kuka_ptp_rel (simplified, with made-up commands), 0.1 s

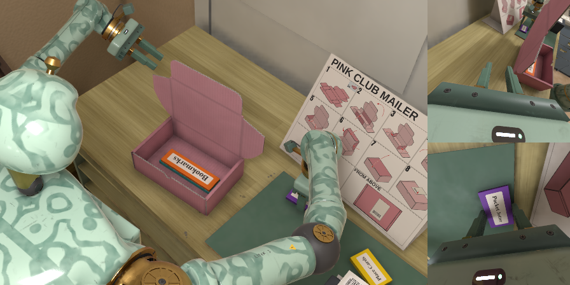R joints 75 29 -83 60 105 -95 -30, 581 -244 24, 1 1 -100, 100 0 1, 55. L joints 59 35 -23 54 131 -105 -41, 611 282 181, 23 -83 -51, -96 -27 0, 30. Torso joints 384. Base. Camera -123 -482 1118, 50 38 -78, 61 -79 0

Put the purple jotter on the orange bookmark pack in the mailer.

R: GRIP(51.7)
L: PTP_REL {A1 -0.02, A2 0.01, A3 0.00, A4 0.05, A5 0.00, A6 0.02, A7 0.02}
